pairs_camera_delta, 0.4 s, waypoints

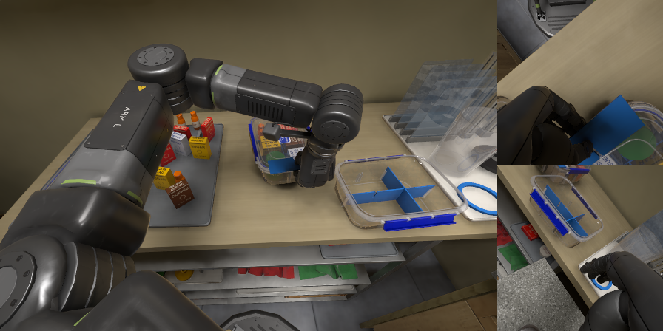R 581 158 250, 4 68 73, -44 -64 63, 96, tips 15 -12 123, 21 106 124, 4 106 125, -13 107 122, -28 104 102. L 127 2 526, -2 -12 99, -7 -99 -12, 4, tips 16 -37 124, 21 -55 125, 4 -57 126, -12 -55 122, -27 -55 109. Base. Head 34 43. Camera 1338, -5 -68 -73

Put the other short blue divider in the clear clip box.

R: position x=+0 y=+0 z=+0 thumb thumb_x=+0 thumb_y=+0 thumb_z=+0 index index_x=+0 index_y=+0 index_z=+0 | L: position x=+1 y=+2 z=+0 rotation rx=+0.0 ry=+0.0 rz=-0.1 grip=-4 thumb thumb_x=+0 thumb_y=-6 thumb_z=-2 index index_x=+0 index_y=+3 index_z=-1 middle middle_x=+0 middle_y=+2 middle_z=-1 ring ring_x=+0 ring_y=+4 ring_z=-1 little little_x=-1 little_y=+0 little_z=+0 | base forward=+0 left=+0 turn_left=+0.0
